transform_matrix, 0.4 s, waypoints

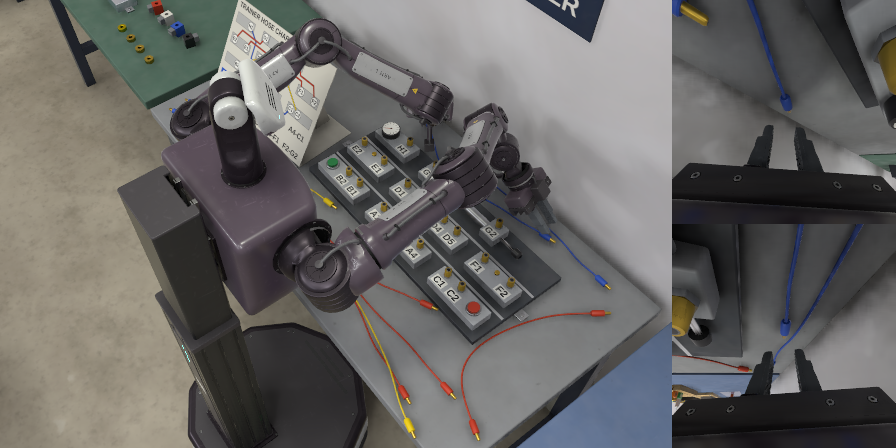R 641 -269 58, 20 -63 -75, 95 31 0, 26. L 670 172 57, 50 51 -70, -71 70 0, 26. Base. Camera -255 -766 1333, 33 50 -80, 81 -59 -4
right matrix: -0.229 0.952 0.203 0.641 0.710 0.307 -0.634 -0.269 -0.666 -0.001 -0.746 0.058; gripper: 0.026
left matrix: -0.496 -0.711 0.499 0.670 -0.500 0.703 0.505 0.172 -0.710 0.001 -0.704 0.057; gripper: 0.026
base: 0.000 0.000 0.000

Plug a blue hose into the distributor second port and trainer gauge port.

right matrix: -0.227 0.952 0.207 0.642 0.705 0.307 -0.639 -0.267 -0.672 0.001 -0.741 0.017
left matrix: -0.494 -0.717 0.492 0.670 -0.513 0.697 0.501 0.171 -0.702 -0.005 -0.712 0.017
